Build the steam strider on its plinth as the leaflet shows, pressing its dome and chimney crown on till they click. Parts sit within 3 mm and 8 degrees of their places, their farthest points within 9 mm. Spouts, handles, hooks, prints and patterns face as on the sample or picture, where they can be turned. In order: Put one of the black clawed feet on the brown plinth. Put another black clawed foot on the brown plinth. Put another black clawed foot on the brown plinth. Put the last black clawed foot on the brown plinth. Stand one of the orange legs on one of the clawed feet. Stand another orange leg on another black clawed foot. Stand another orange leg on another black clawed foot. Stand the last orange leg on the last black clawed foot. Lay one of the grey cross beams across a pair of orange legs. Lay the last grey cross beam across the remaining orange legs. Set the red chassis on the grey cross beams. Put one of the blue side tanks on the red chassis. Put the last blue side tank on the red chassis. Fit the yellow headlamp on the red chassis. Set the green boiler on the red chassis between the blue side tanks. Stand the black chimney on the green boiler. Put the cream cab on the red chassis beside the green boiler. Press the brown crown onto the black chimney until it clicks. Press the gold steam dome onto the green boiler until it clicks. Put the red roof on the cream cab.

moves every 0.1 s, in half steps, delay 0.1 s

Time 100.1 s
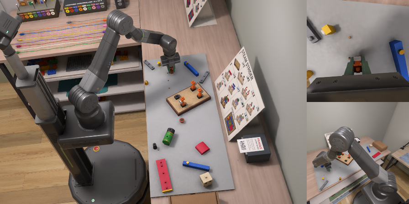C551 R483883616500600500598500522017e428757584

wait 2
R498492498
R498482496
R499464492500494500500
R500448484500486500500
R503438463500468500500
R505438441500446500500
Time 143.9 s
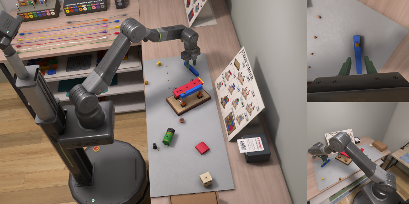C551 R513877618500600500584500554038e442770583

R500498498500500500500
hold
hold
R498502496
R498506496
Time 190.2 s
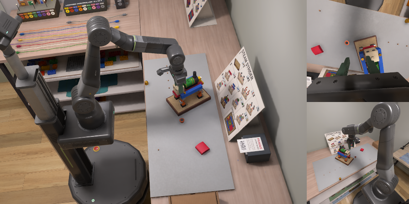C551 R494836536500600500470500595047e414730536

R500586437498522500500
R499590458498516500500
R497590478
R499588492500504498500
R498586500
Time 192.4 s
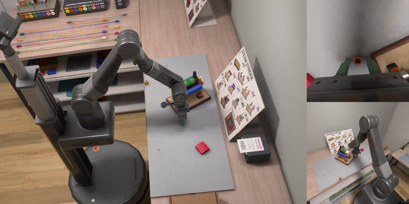C551 R494883521500600500488500599047e443748533

R498502500500500500460
R498500498500500500473
hold
hold
R498500500
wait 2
R498486500
R498466500
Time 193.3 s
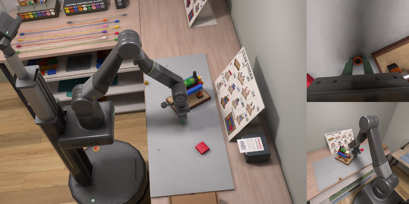C551 R495883521500600500488500599026e443749533

R498438500
R500418500
R503408506
R506408513
R514408532
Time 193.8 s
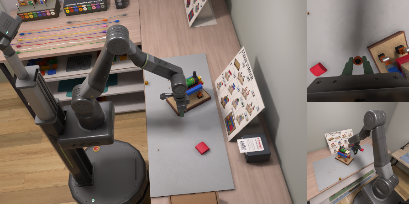C551 R495864522500600500488500599026e432740532

R525408553
R533408570
R538408578
R538408582
R539414584
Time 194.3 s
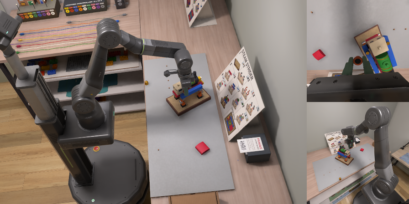C551 R503839539500600500488500599026e423734538

R539432584
R538454580
R535478572
R528496561
R517508540
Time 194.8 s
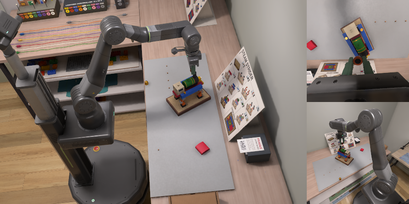C551 R514826561500600500488500599026e426738546

R508516519
hold
R498504500
hold
hold
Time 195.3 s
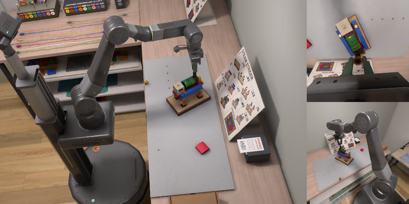C551 R516828565500600500488500599026e429740549

R498506498
R496514497
R496514499
R498506498
R500504500
R500504500
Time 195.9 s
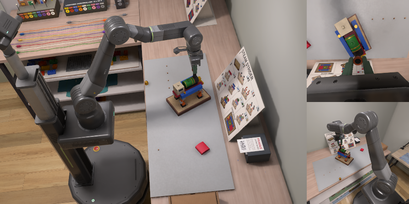C551 R516831565500600500488500599026e430741549

R498508500
R496508499
hold
hold
R496514499
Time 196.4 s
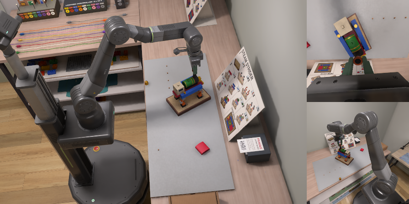C551 R516832565501600500488500599026e430741550

R498522498
R496528499
R496534499
R496534500
hold
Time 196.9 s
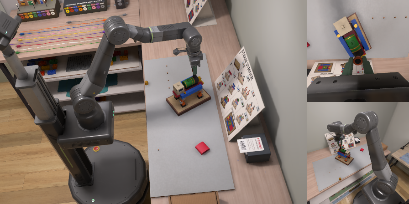C551 R516832565502600500488500599026e430741550

hold
R498518498500500504510
R498504498
R498500500
hold
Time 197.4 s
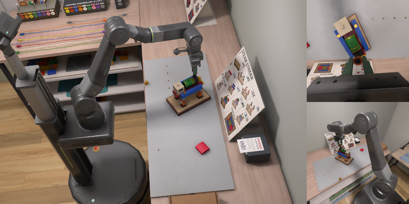C551 R516832565500600500488500599026e430741550

R496500499
R496494499
R496482499
R494468501
R481458506
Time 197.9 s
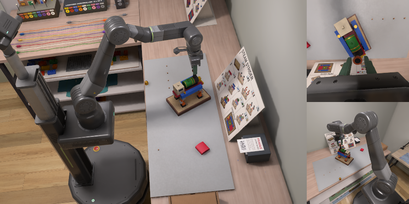C551 R515830565500600500488500599036e430741549

R464458515500500500507
R440472524
R421492532
R412510537
R408524538
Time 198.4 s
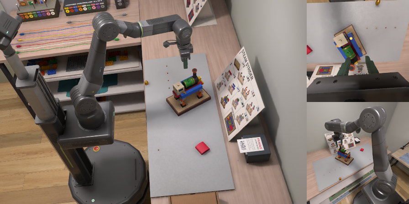C551 R501824571500600500488500599043e418734549

R408548538
R408572538
R408586538
R408588538
R408590538500498500500
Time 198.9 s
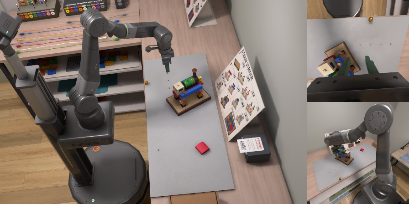C551 R476842582500600500488500599043e407730552

R408590538
R408590538
R410588537
R420584534
R433576529
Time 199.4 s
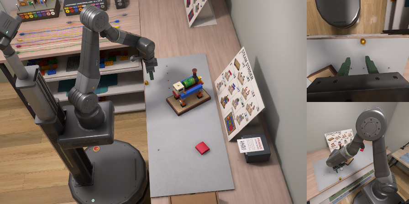C551 R452866593500600500487501599043e405732564

R456554516
R477530507
hold
R498502500
hold
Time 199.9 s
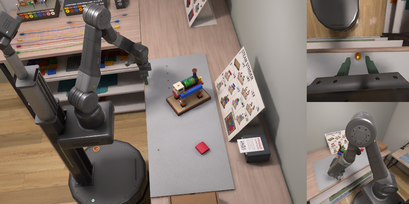C551 R444877597500600500487500599043e405737573

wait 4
R501498496
hold
R500498498
hold
hold
R498510498
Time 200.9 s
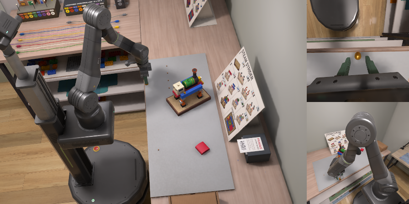C551 R444877597500600500487500599043e405737573

R498522498
R500526498
R500524498
R500516498
R498510498500500500460
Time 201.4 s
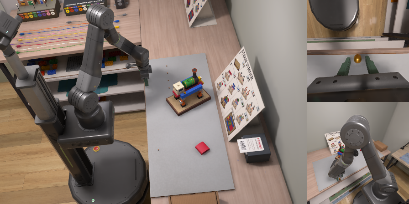C551 R444883597500600500487500599043e408740577

R500506498500500500460
R500504498500500500460
hold
R498500498500500500465
hold
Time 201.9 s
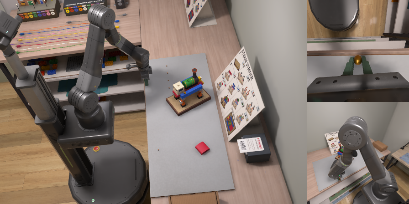C551 R444884597500600500487500599022e409741578

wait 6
R500484498
R503466496
R516438486
R533418478
R556410465
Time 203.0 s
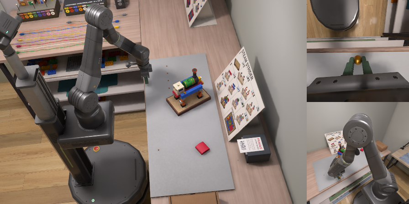C551 R445877596500600500487500599022e406737573

R577410452
R588408447
R590408444
R590408444
R590412444
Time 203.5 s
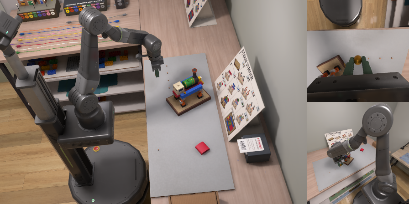C551 R466852584500600500487500599022e405730555

R590430444
R590454444
R590478444
R588494447
R579500452
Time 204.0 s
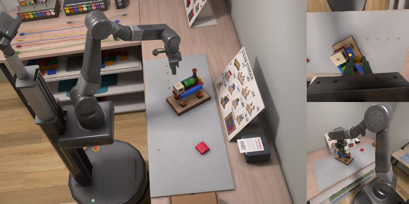C551 R491836568499600500487500599022e413731548

R565502460
R541504473
R520506485
R505504495
R500502498
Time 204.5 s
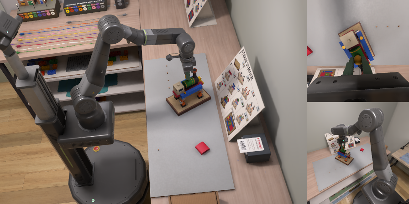C551 R506837559500600500487500599022e424737547

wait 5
R496498500
hold
hold
hold
R498504498
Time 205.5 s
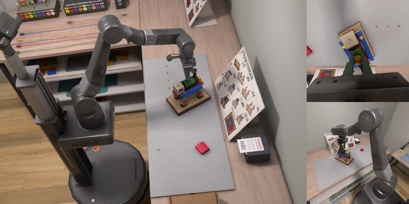C551 R506837559500600500487500599022e424737547

R498510498
R498510498
R498508498
R500504498
R500504500502502500500
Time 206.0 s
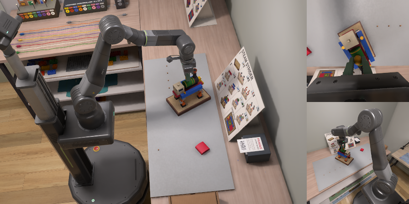C551 R506839559500600500487500599022e425737547

R498510500
R496512499
R496508499
hold
hold
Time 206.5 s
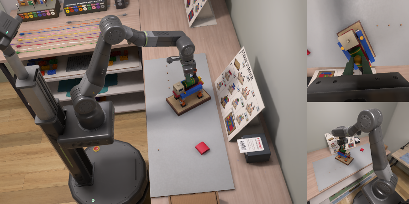C551 R506841559500600500488500599022e426738547

R496514499
R496522499
R496528499
R496534499
R496534499
R496532499
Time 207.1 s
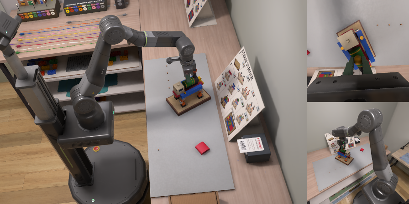C551 R506842559501600501488500599022e426738547

hold
hold
R496514499498498502510
R496502499
R496500499
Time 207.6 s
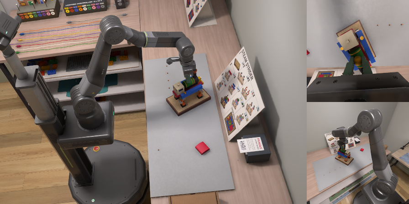C551 R506842559501600500488500599022e426738547

hold
hold
R498494500
R498482500
R498468498
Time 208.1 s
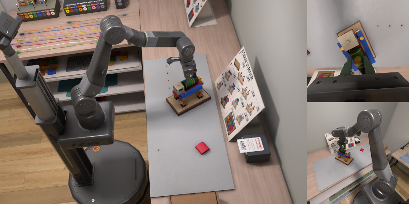C551 R506842559500600500487500599032e426738547

R498452498
R499444494500502500540
R501462480500508500500
R505484459500516500500
R510498432500526500500
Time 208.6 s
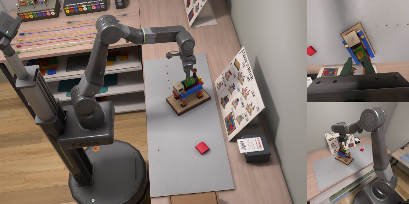C551 R506831556500600500491500600032e422735545

R511500412500534500500
R512500400500538500500
R513504396500538500500
R515522395500540500500
R515544395500540500500
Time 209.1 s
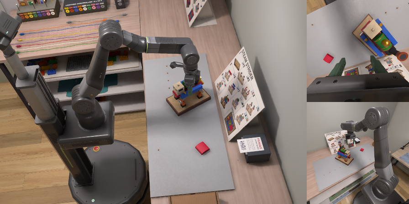C551 R510832531500600500524500597072e425736536

R515568395500540500500
R513582396498540498500
R513588398498538498500
R513590398500538500500
R515590397500540500500
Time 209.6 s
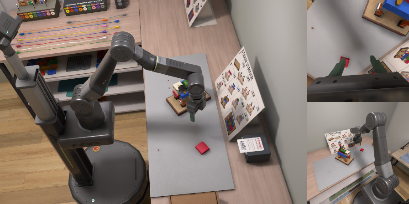C551 R515853503500600500558500581072e437743524

R515588397498540498500
R513584408498534498500
R509578424500528498500
R506554453500520500500
R503528477498510500500
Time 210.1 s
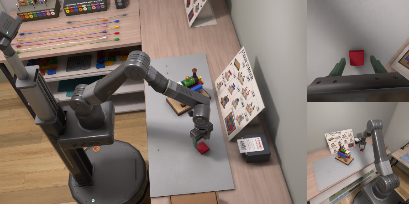C551 R518876478500600501581500558072e451759510

R499510492
hold
R498498502500500498500
hold
hold
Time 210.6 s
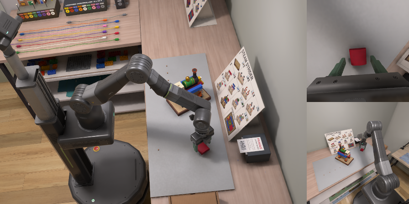C551 R519879477500600500583500556072e453762508

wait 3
R500498502
hold
R498498502
hold
hold
R498506502
R498514502
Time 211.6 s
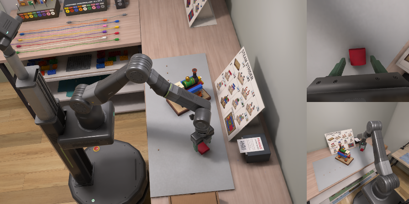C551 R519879477500600500583500556072e453762508

R498518500
R498516500
R496514500
R498510502500500500460
R498506502500500500460
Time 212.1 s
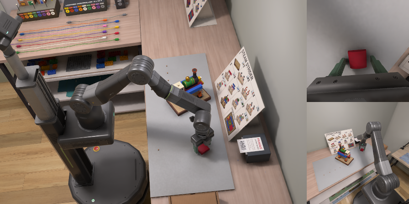C551 R519883477500600500583500556072e455764508

R498502502500500500460
R498500500
R498500500500500500460
R498500500500500500490
R498500500500500500490
R498500500500500500490
hold
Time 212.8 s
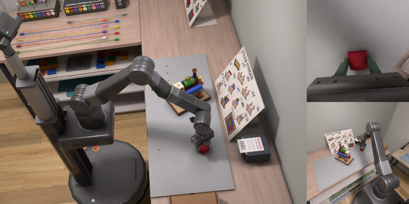C551 R519884477500600500583500556051e456765508

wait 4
R498484502
R497466506500498500500
R492438519500490500500
R485416538500480500500
R477406561500466500500
R472406582500454500500
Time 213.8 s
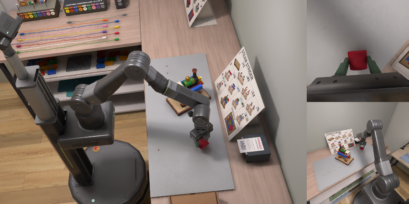C551 R518872481500600500578500563051e450757511

R467408593500448500500
R466408595500448500500
R466408595500448500500
R468410595500446502500
R466428595500446502500
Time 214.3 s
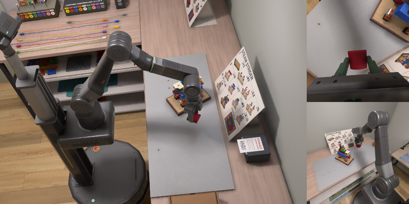C551 R509847505501600499541500591051e432740524

R466452595502446502500
R466476595502446500500
R468492595500446500500
R466498595500448500500
R467500593502448500500
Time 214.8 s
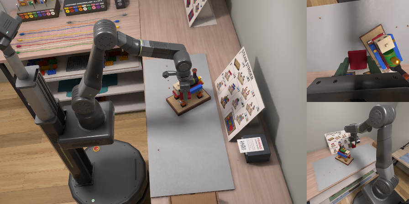C551 R500836531500600499491501600051e419732535

R470500582502452500500
R474504568500460502500
R481510545500474500500
R489516524502488500500
R495512507502496500500
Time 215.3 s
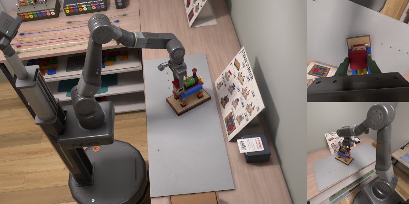C551 R494837551500600499453501588051e415731542

hold
hold
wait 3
R498498498
R498498496
hold
